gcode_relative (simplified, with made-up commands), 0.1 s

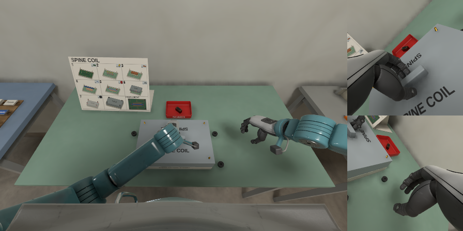R 375 -308 162, 0 0 -100, 94 34 0, 36, tips 15 21 124, 24 72 125, 6 72 126. L 397 -3 104, 0 -1 -100, -100 0 0, 35, tips 15 -22 124, 24 -72 125, 6 -72 125. Base. Head 0 53. Camera 101 0 667, 60 0 -80, 0 -100 0

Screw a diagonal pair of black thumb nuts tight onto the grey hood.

T1 G91 G1 X2.0 Y2.0 Z-2.5 A0.0 B0.0 C-0.5 S36.1
T2 G91 G1 X0.0 Y0.0 Z3.5 A0.0 B0.0 C0.0 S36.0
